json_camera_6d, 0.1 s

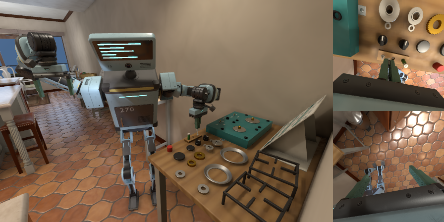R -490 -79 663, 2 94 35, -98 10 -19, 110. L 189 94 901, 2 94 35, -79 23 -56, 5. Base. Camera 1343, -2 -94 -35
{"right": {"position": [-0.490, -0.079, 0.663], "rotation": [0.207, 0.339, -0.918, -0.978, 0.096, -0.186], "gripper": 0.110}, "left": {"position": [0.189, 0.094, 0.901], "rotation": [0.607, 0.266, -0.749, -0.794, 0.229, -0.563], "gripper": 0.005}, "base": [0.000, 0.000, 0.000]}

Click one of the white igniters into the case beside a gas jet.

{"right": {"position": [-0.490, -0.079, 0.663], "rotation": [0.207, 0.339, -0.918, -0.978, 0.095, -0.186], "gripper": 0.110}, "left": {"position": [0.237, 0.076, 0.903], "rotation": [0.614, 0.263, -0.744, -0.789, 0.230, -0.570], "gripper": 0.000}, "base": [0.000, 0.000, 0.000]}
